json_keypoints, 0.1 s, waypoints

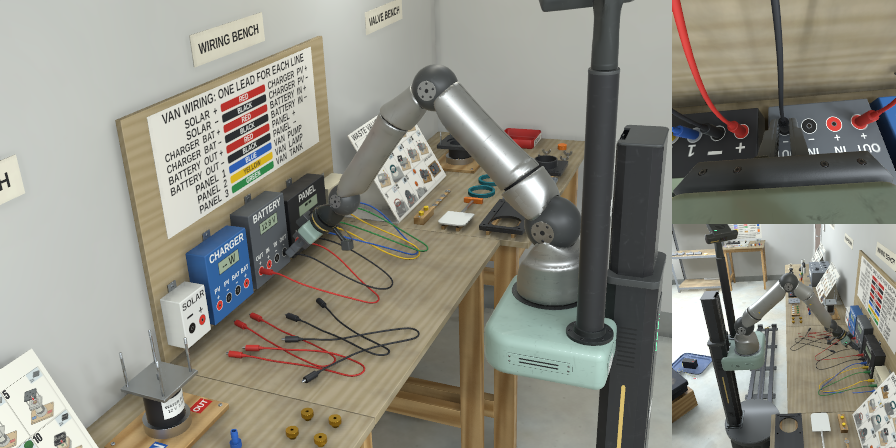R 699 -32 94, 71 -1 -70, 1 100 0, 13. Base. Camera -273 1567 951, 43 -81 -39, -90 -44 -8
{"arm": {"points": [613.8, -31.2, 178.2, 699.1, -48.6, 93.9, 699.5, -15.5, 94.0]}, "base": [0.0, 0.0, 0.000]}

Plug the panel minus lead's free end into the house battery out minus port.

{"arm": {"points": [612.4, -31.8, 178.5, 697.4, -57.9, 94.2, 698.1, -7.8, 94.2]}, "base": [-0.2, 0.3, 0.000]}
